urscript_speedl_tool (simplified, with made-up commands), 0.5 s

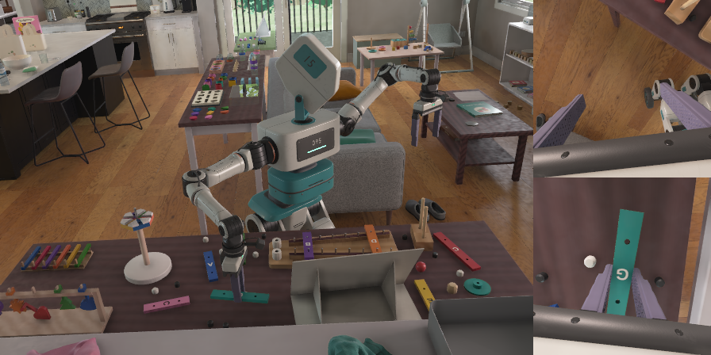R -160 1025 1209, 0 100 -1, -20 -1 -98, 33. L 606 780 1830, 0 100 0, -80 0 -60, 128. Base. Camera 1830, -3 45 89, 100 7 0

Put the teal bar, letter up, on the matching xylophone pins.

right: speedl(in_tool([0.117, -0.135, -0.074, 0.01, 0.01, -0.78]), a=5)
right: rq_move(255)
left: speedl(in_tool([0.000, 0.000, 0.000, 0.00, 0.00, 0.00]), a=5)
left: rq_move(0)
set_base([0.000, 0.000, 0.000])
